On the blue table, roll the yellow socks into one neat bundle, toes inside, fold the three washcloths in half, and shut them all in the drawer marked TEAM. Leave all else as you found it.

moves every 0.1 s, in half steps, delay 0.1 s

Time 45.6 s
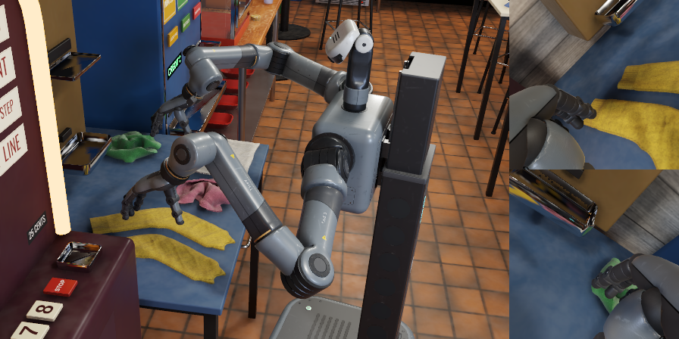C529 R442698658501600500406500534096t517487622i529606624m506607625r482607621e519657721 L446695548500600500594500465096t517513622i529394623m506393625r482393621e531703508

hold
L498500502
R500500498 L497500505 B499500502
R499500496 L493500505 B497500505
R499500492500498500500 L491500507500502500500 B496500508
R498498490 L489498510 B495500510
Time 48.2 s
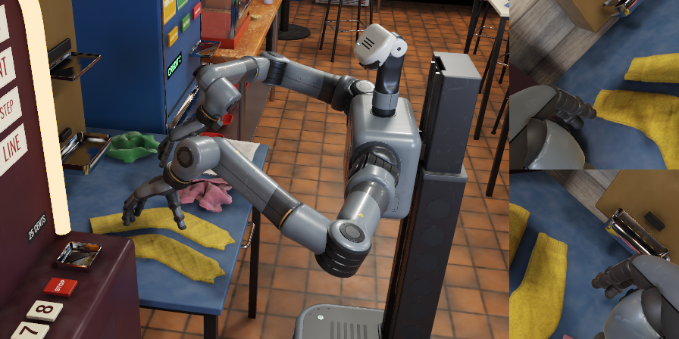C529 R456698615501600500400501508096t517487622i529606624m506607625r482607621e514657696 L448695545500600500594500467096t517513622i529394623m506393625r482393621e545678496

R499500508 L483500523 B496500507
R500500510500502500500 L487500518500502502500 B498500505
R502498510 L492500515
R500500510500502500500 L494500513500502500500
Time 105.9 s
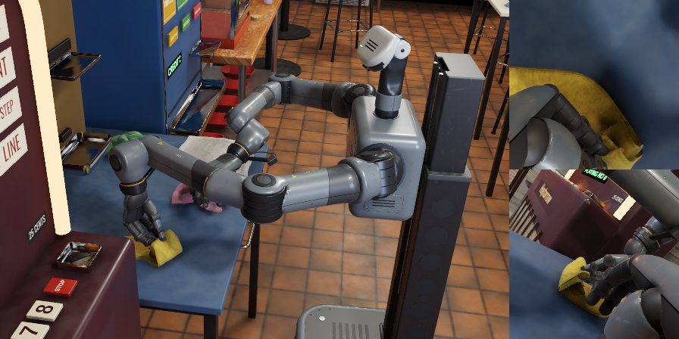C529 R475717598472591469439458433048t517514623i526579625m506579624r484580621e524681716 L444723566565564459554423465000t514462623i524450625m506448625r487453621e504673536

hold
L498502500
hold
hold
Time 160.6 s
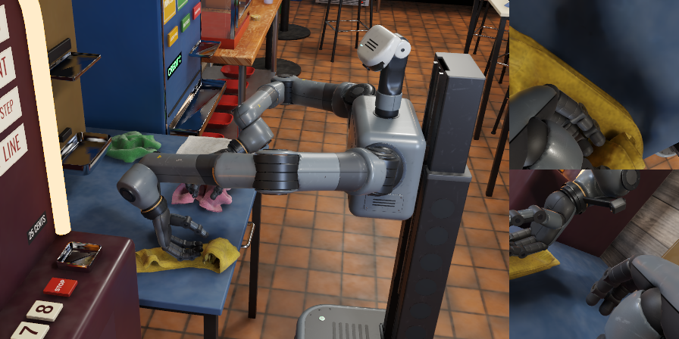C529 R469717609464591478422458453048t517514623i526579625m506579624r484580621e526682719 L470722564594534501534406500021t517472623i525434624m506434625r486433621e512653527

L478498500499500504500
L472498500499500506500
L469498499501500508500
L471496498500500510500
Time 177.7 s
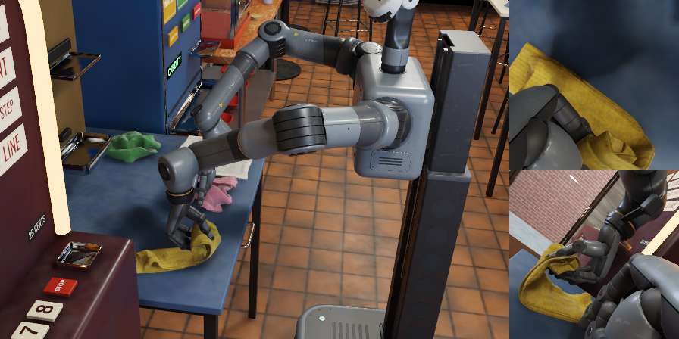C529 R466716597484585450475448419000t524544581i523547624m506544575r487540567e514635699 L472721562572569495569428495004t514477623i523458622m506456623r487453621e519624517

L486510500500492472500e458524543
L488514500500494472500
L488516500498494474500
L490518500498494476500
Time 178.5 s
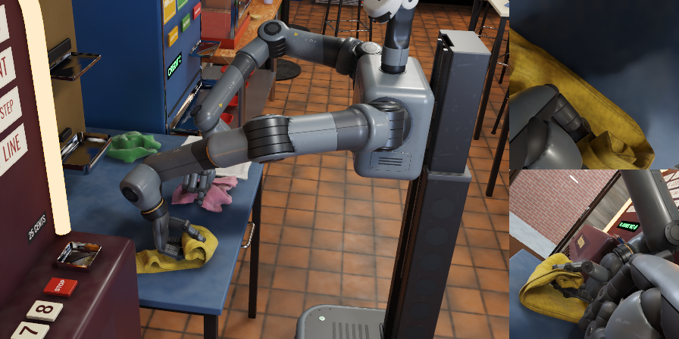C529 R466716597484585450475448419000t524544581i524547624m506544575r487540567e514635699 L468726562591542501542409499003t514477623i523458622m506456623r487453621e507637531

L500500500
hold
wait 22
R505498495 L502500500
R512496488 L506500501
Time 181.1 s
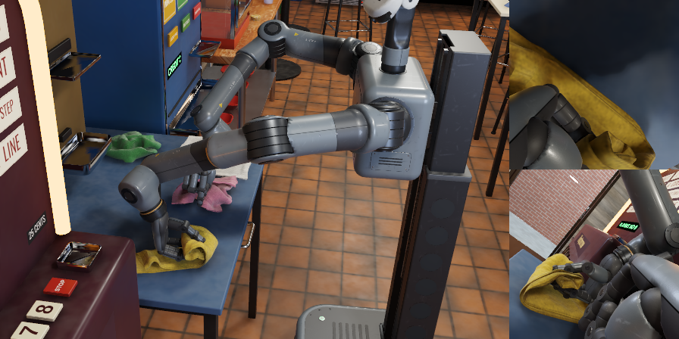C529 R466716597484585450475448419000t524544581i524547624m506544575r487540567e514635699 L468726562591542501542409499003t514477623i523458622m506456623r487453621e507637531

R519494479 L508500501
R524494472 L510502500498502500500
R527494467 L512504500
R529494463 L512504500
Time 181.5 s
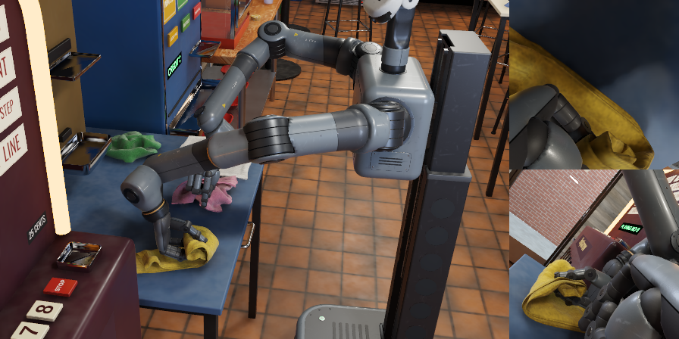C529 R470715592484585450475448419000t524544581i523547624m506544575r487540567e514636698 L470726562591542499542409500003t514477623i523458622m506456623r487453621e508636530

R528496461 L512504500500500502500
R528498459 L512504500501502504500
R526500459 L512504498499502506500
R524500460 L510504498499502506500
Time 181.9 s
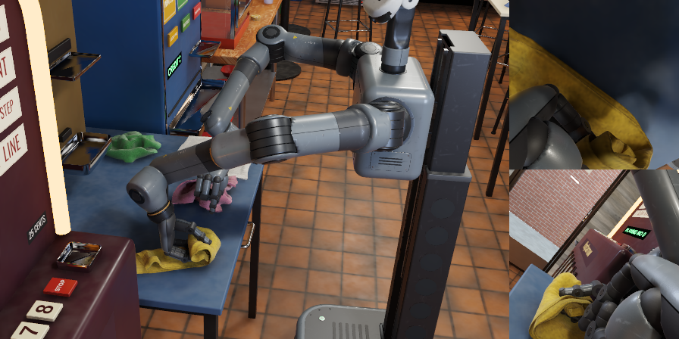C529 R476714583484585450475448419000t524544581i523547624m506544575r487540567e513640696 L473727562590544499544410499003t514477623i523458622m506456623r487453621e509635527

R522502462 L510504500501502508500
R519502467 L508504501501502508500
R516502473 L506502501499500506500
R511502482 L504502501499500504500e504490497
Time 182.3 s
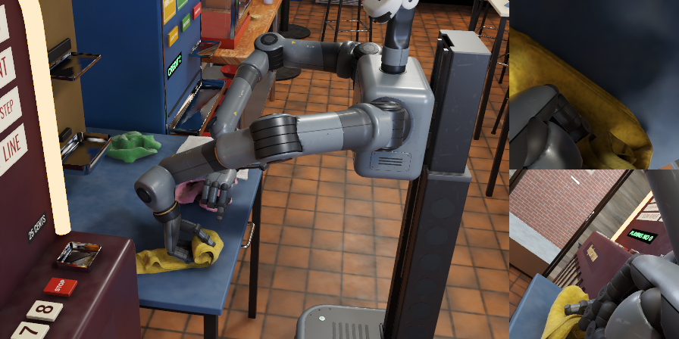C529 R480715576484585450475448418000t524544581i524547624m506544575r487540567e512643694 L474728562587548498548412499003t514477623i523458622m506456623r487453621e511633525

R505502491 Le500492502
hold
R500500500 L500500500
hold
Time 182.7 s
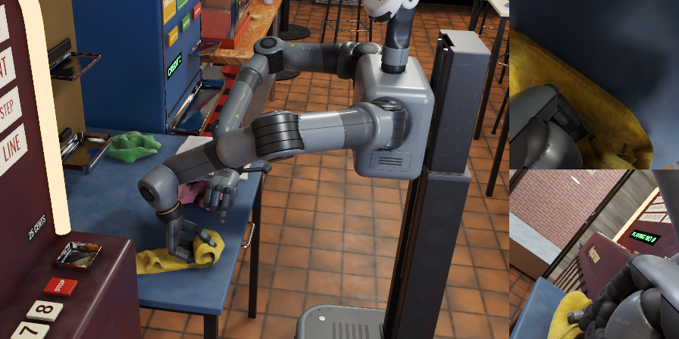C529 R482715573484585450475448419000t524544581i523547624m506544575r487540567e511645692 L475728562586550498550413499003t514477622i523457622m506456623r487453621e511632525

hold
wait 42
R497500496498500500500
R494500491494500501500
R494502487492500503500
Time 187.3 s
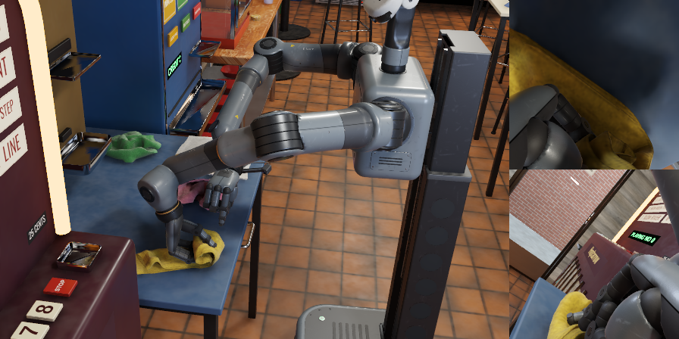C529 R481715572484584448475446420000t524544581i523547624m506544575r487540567e512647692 L475728562587550498550413499003t514477622i523457622m506456623r487453621e511632525

R492504485490500504500
R494506485488500504500
R494510489488500504500
R495512495490500504500
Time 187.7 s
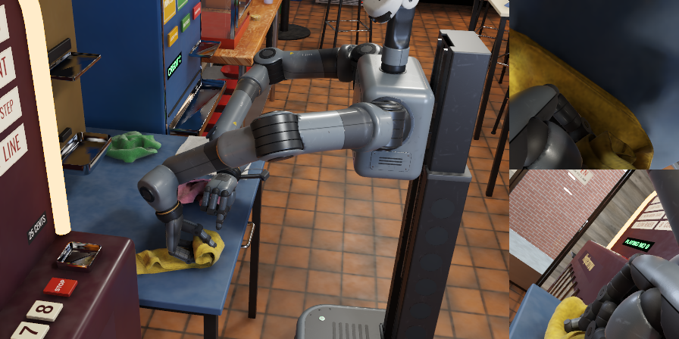C529 R480716569482580443477440423000t524544581i524547624m506544575r487540567e512654692 L475728562587550498550413499003t514477622i523457622m506456623r487453621e511632525

R497514496492500503500
R497520496
R500524498496500501500
R500524498494500501500
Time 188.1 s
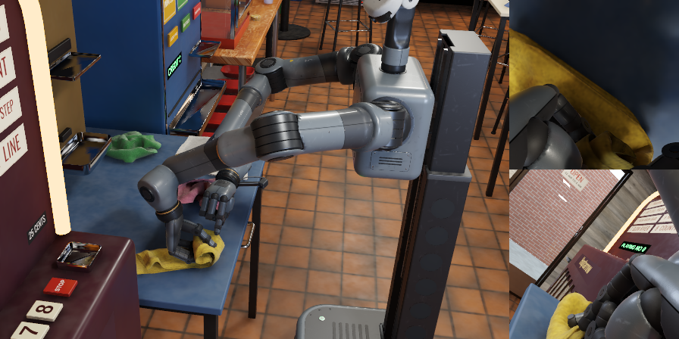C529 R479719568481577439478436426000t524544581i524547624m506544575r487540567e514661692 L475728562586550498550413499003t514477622i523457622m506456623r487453621e511632525

R500524500
R500520500496500501500
R500516500
hold
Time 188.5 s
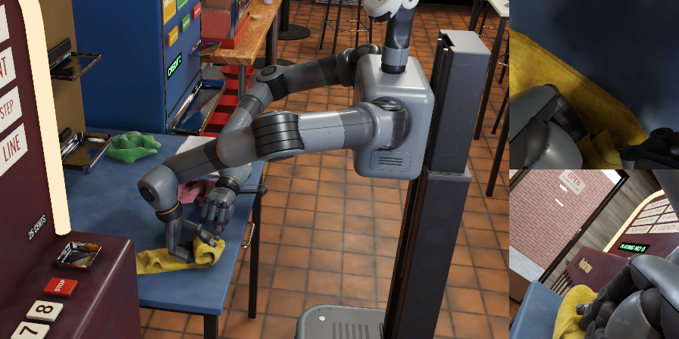C529 R479724568480575437478434428000t524544581i524547624m506544575r487540567e515667692 L475728562586550498550413499003t514476623i523457622m506456623r487453621e511632525

Ri500499500
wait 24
Ri500499499
hold
hold
Ri500501500
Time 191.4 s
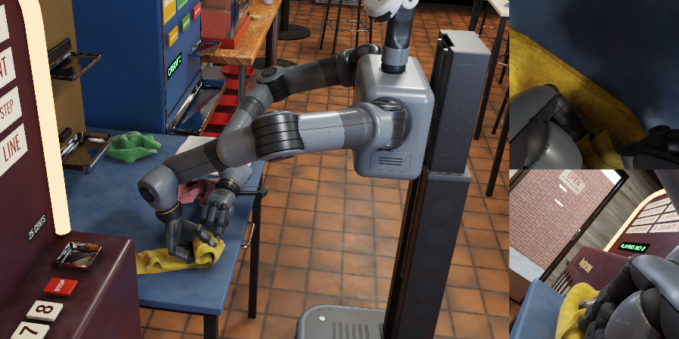C529 R479725568480575437478434428000t524543581i523546623m506544575r487540567e516668692 L475728562587550498550413499003t514476623i523457622m506456623r487453621e511632525

hold
Ri500502501
hold
Ri500501500
hold
Ri500499500
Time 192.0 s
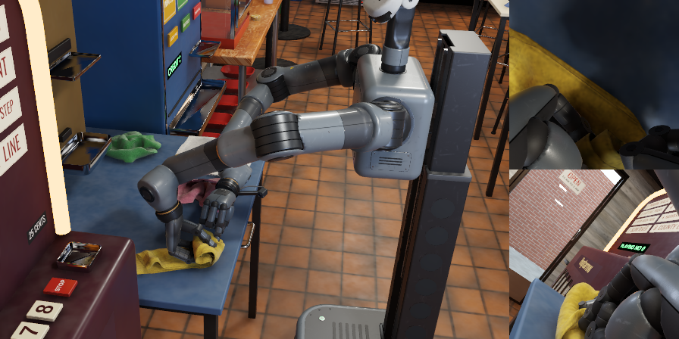C529 R479725568480575437478434428000t524543581i523547624m506544575r487540567e516668692 L475728562587550498550413499003t514476623i523457622m506456623r487453621e511632525

Ri500501500
hold
Ri500500501
hold
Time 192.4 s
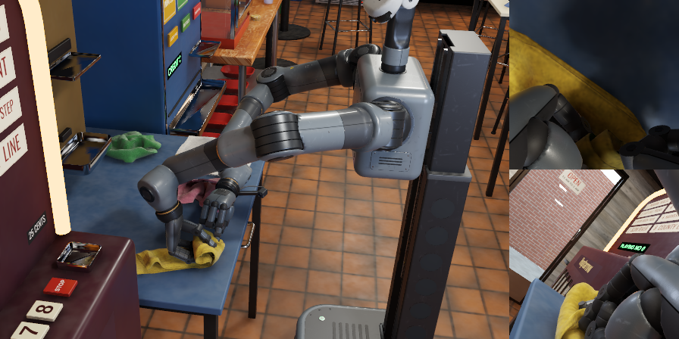C529 R479725568480575437478434428000t524544581i524548624m506544575r487540567e516668692 L475728562587550498550413499003t514476622i523457622m506456623r487453621e511632525

Ri500498500
hold
Ri500499500
hold
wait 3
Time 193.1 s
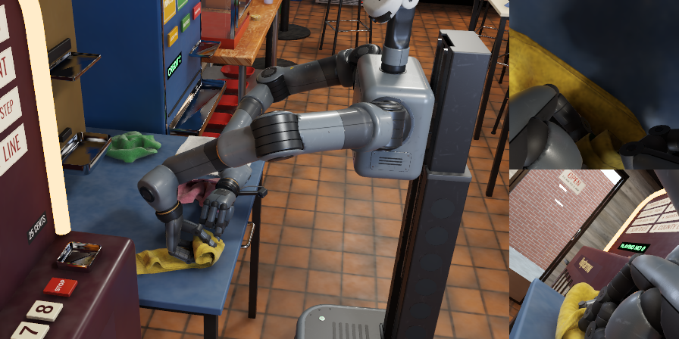C529 R479725568480575437478434428000t524543581i523547624m506544575r487540567e516668692 L475728562587550498550413499003t514476622i523457622m506455623r487453621e511632525

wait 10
R503496504500502500500
R505490507
R509484509500504500500
R513482508
R519488505500504500500
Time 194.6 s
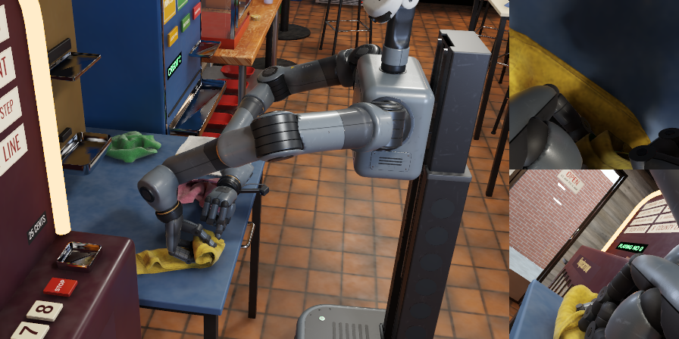C529 R480722569479575437476434429000t524543581i523547624m506544575r487540567e517669695 L475728562587550498550413499003t514476622i523457622m506455623r487453621e511632525

R522494499500506500500
R527500492500508500500
R528500485498508500500
R519500481500506502500
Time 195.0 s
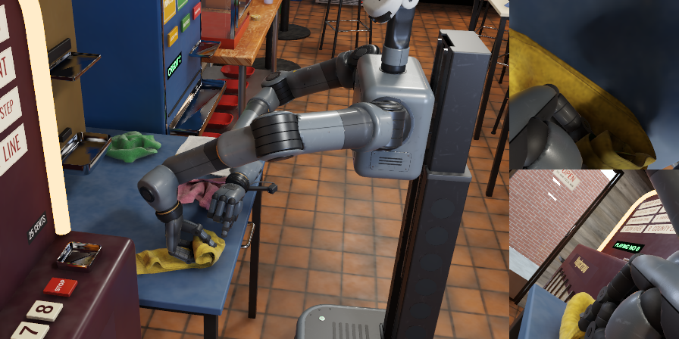C529 R485721569477575438474434430000t524543581i523547624m506544575r487540567e521675697 L475728562587550498550413499003t514476622i523457622m506455623r487453621e511632525

R509502478500506500500
R500504474500506500500
R496506474500506500500
R491506481
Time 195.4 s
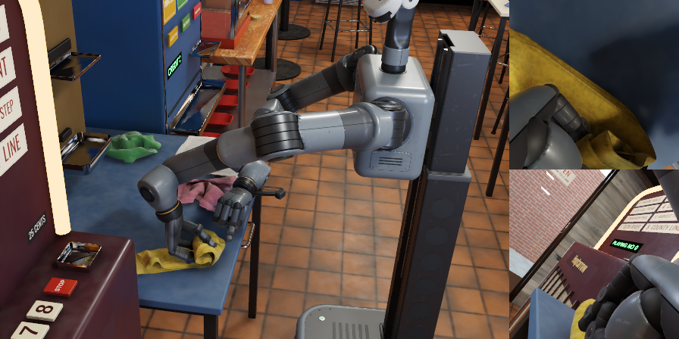C529 R487722564473575439471434431000t524543581i523547624m506544575r487540567e525684695 L475728562587550498550413499003t514476622i523457622m506455623r487453621e511632525

R487506492
R486504498
R486502502
R492500501
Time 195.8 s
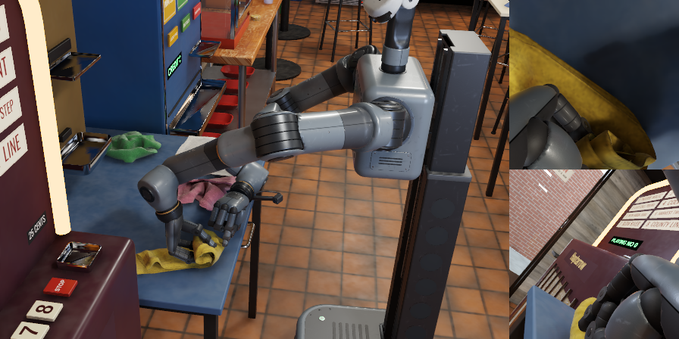C529 R484723562473575440470434432000t524543581i523547624m506544575r487540567e524684691 L475728562587550498550413499003t514476622i523457622m506455623r487453621e511632525

hold
hold
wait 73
R498504500
R498508500
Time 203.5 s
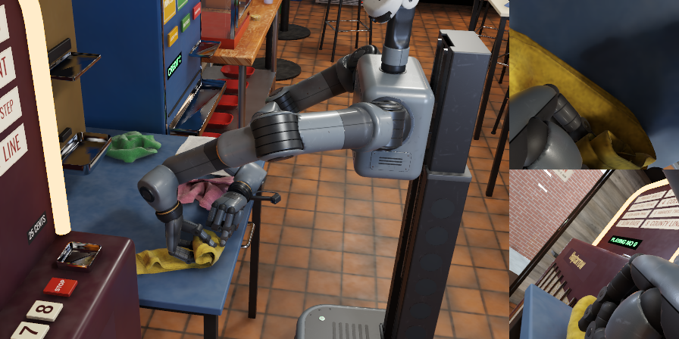C529 R483723562472575440470434432000t524543581i523547624m506544575r487540567e524684691 L475728562587550498550413499003t514476622i523457622m506455623r487453621e511632525

R498510498
R498508498
R498504500
hold
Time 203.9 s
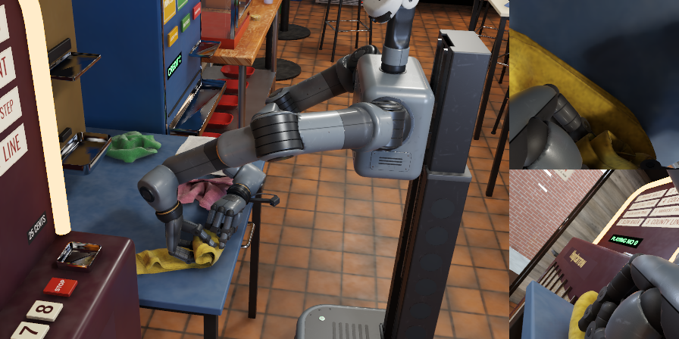C529 R482725562472575440470434432000t524543581i523547624m506544575r487540567e524684690 L475728562587550498550413499003t514476622i523457622m506455623r487453621e511632525

hold
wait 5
L502496500
L502492500t505474492i499509495m500503497r500497500
L502490500t504485497i501493501m500490500r499493500
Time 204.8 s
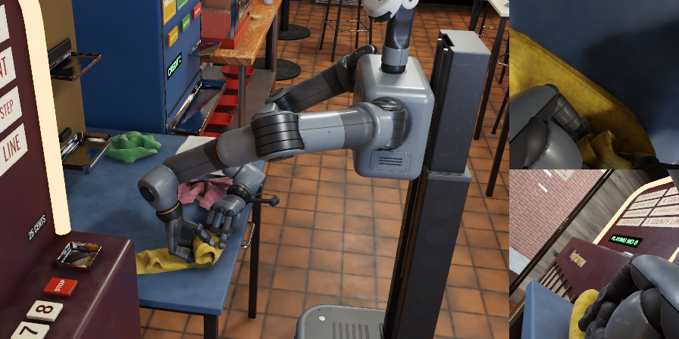C529 R482725562472575440470434432000t524543581i523547624m506544575r487540567e524684690 L475728562587550498550413499004t514476622i523457622m506455623r487453621e511632525

L500490500t503496501i502480503m500483502r498482501
L500490500t503500501i502478502m500480502
L502490500t502504502i502480500m500484501r499491499
L502490500i501489500r499494499
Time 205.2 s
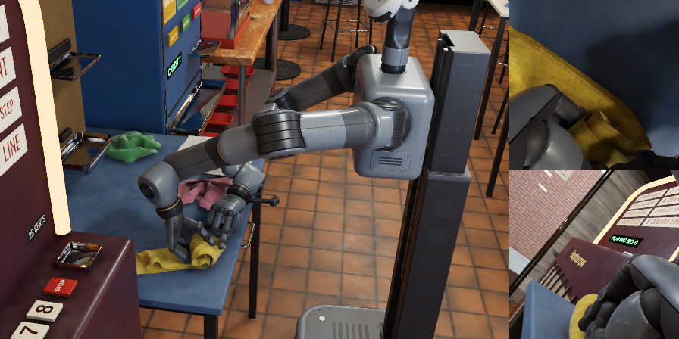C529 R482725562472575440470434432000t524543581i523547624m506544575r487540567e524684690 L475726562586550497550413499019t517473623i525437625m506437625r486436622e512630524

L502490500i500497500
L500494500m500497500
L496498501m500499500
Lt499500500i500501500m500501500
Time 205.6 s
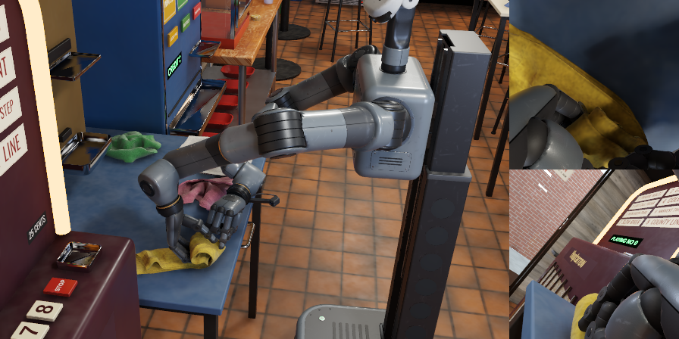C529 R482725562472575439470433432000t524543581i523547624m506544575r487540567e524684690 L475724562587550497550413499027t517474624i526431625m506430625r486432621e512630524

Lm500502500
hold
hold
L494500499500500502500
L486500500
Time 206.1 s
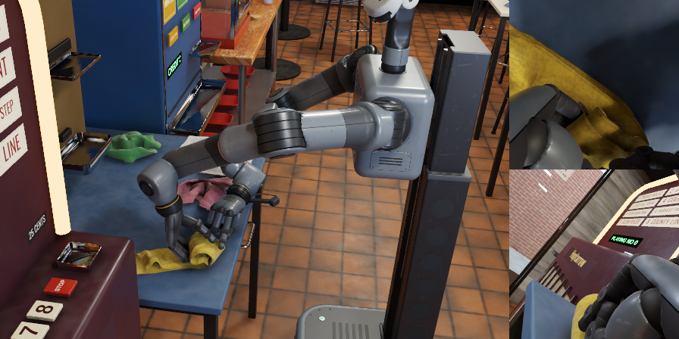C529 R482725562472575440470434432000t524543581i523547624m506544575r487540567e524684690 L475724562587550497550413499026t516474624i525432625m506432625r486432621e512630524

L480498499500498502500
L474498500500498502500
L467500499501500504500
L465498499499500506500
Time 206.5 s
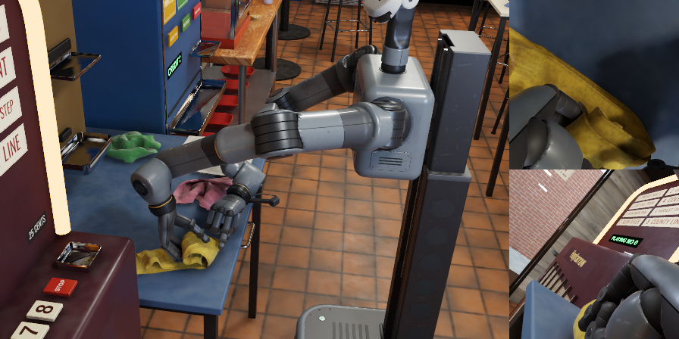C529 R482725562472575440470434432000t524543581i523547624m506544575r487540567e524684690 L470724562586552498552414499026t516474624i525432625m506432625r486432621e511631526

L465496499500498510500
L467492499500498514500
L471488498501500518500e506482497
L476482500499500520500
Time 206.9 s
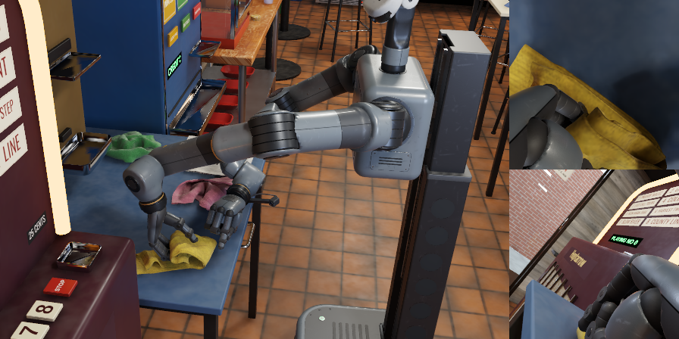C529 R482725562472575440470434432000t524543581i523547624m506544575r487540567e524684690 L461723562580560499560420499026t516474624i525432625m506432625r486432621e510631527

L482484501499500516500
L486488500500500512500
hold
hold
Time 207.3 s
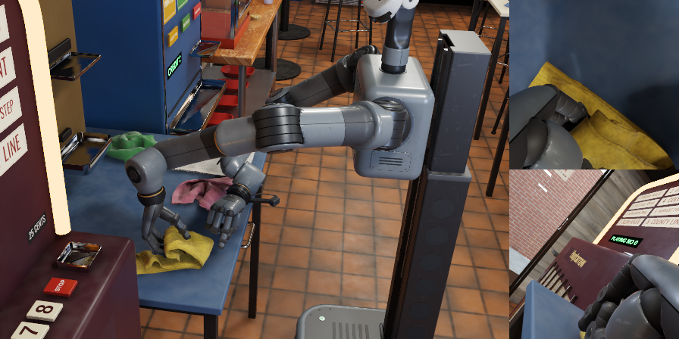C529 R482725562472575440470434432000t524543581i523547624m506544575r487540567e524684690 L458721562574567499567426500026t516474624i525432625m506432625r486432621e511628526

hold
hold
hold
hold
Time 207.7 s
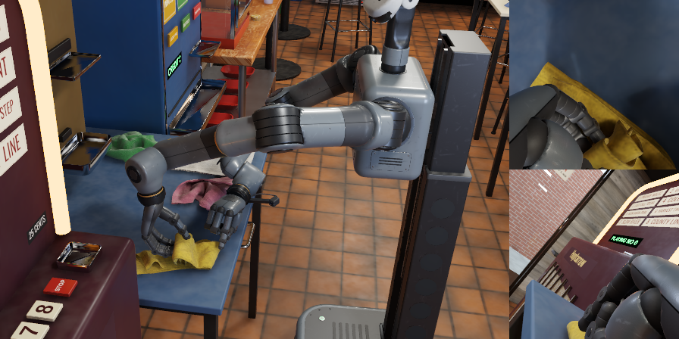C529 R482725562472575440470434432000t524543581i523547624m506544575r487540567e524684690 L458721562574567499567426500026t516474624i525432625m506432625r486432621e511628526

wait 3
R504500499 Lt500502500i500498500m500498500r500497500
R506500499 L500498500t500508500i501492500m500492500r499492500
R506500499 L502496500t500513500i501488500m500487500r499488500
R506500499 L504496499500500502500r499490500
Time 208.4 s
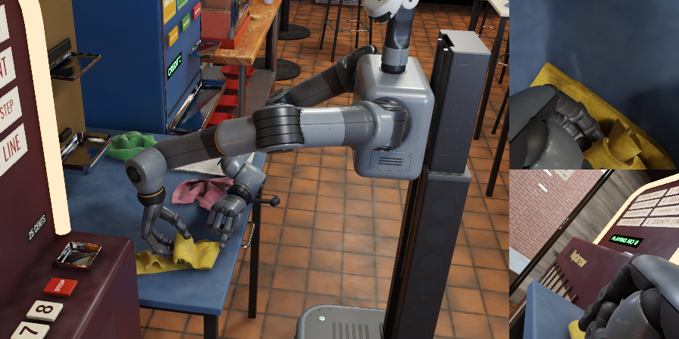C529 R483725562472575440470434432000t524543581i523547624m506544575r487540567e524685691 L458721562574567499567426500034t516478624i526427625m506427625r485427621e511628526

R508500499 L506498499501500506500m500494500
R508498499 L508496499500500510500i500498500
R506498499 L510496500500500514500i500499500
R506500499 L510498500501500518500
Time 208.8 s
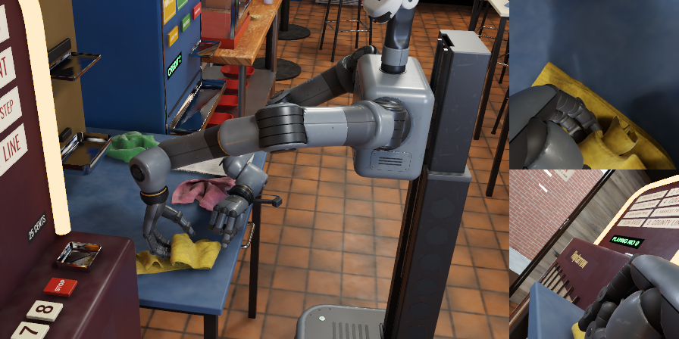C529 R485725561473575439470434432000t524543581i523547624m506544575r487540567e525686691 L459720562570571499571430500051t516487624i527420625m506419625r484419621e514625522

R506500499 L510500500499500520500
R506500499 L512502500500500524500
R506500501 L512504500500500526500
R506500499 L510504500500500528500
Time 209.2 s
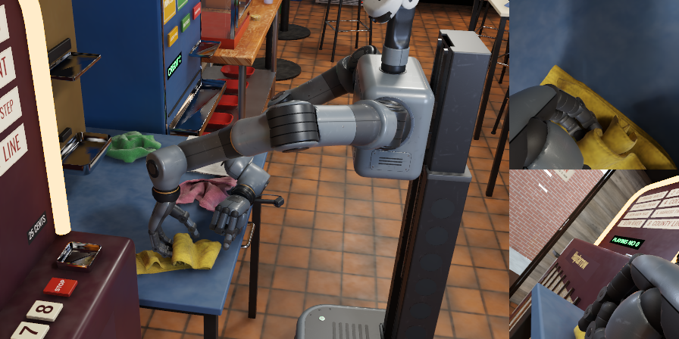C529 R486725561472575440470434432000t524543581i523547624m506544575r487540567e526687691 L461721562559580499580441500052t516487624i527419625m506419625r484419621e519623517

R504500499 L510506500500502528500
L510508500500502526500e527494478
L508508501500500526500
L508508501500500526500
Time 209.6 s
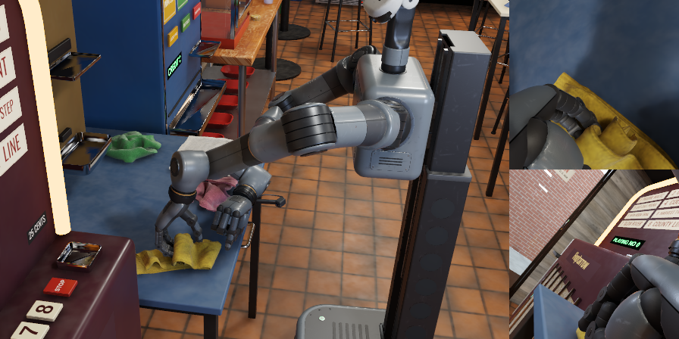C529 R486725561472575440470434432000t524543581i523547624m506544575r487540567e526687691 L462722562541591499591459499052t516487624i527419625m506419625r484419621e526621511

L508508499500500524500
L506508499500500522500
L506508499499500520500
L504506499501502516500
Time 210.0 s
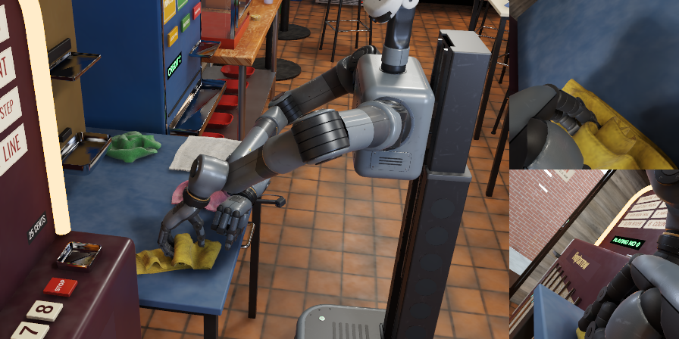C529 R486725561472575440470434432000t524543581i523547624m506544575r487540567e526687691 L463724562522598499598478499052t516487624i527419625m506419625r484419621e532624506

L502504500500502512500
L502504500501500508500
hold
L500500500500500500500
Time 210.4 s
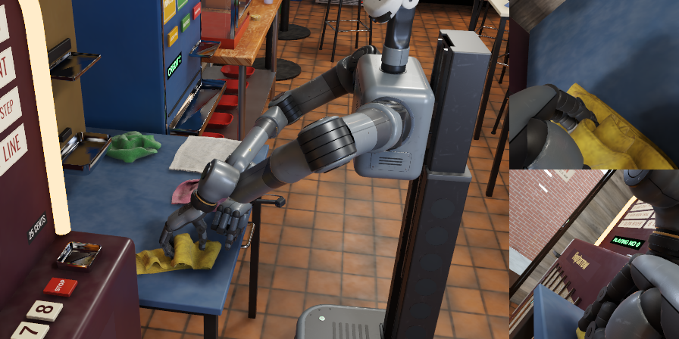C529 R486725561472575440470434432000t524543581i523547624m506544575r487540567e526687691 L463725562514599500599486499052t516487624i527419625m506419625r484419621e534625504

hold
hold
L500502500500500498500
L500504500499500496500
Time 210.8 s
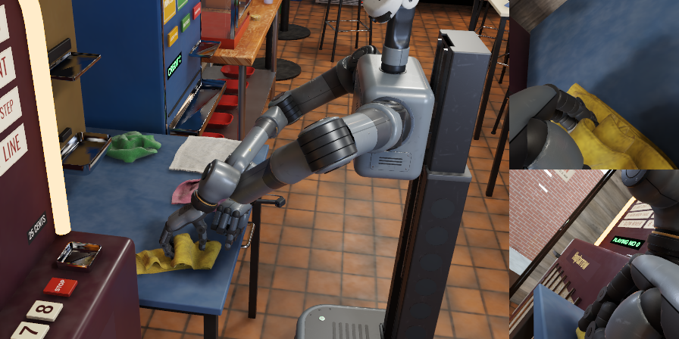C529 R486725561472575440470434432000t524543581i523547624m506544575r487540567e526687691 L463725562514599500599486499052t516487624i527419625m506419625r484419621e533625504

L500506500
L500506500
L500504500
hold
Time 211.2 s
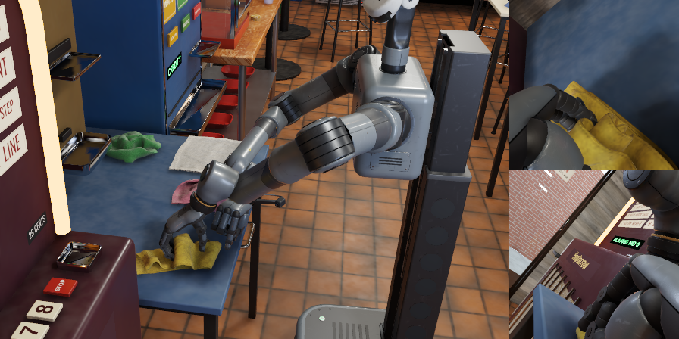C529 R486725561472575440470434432000t524543581i523547624m506544575r487540567e526687691 L463726562515599499599485499052t516487624i527419625m506419625r484419621e533626505

hold
L498504500t501495500i500505500m500505500r500505500
L498506500
L498504500t500495500i500505500m500505500
L498500500t500495500i500505500m500505500r500505500
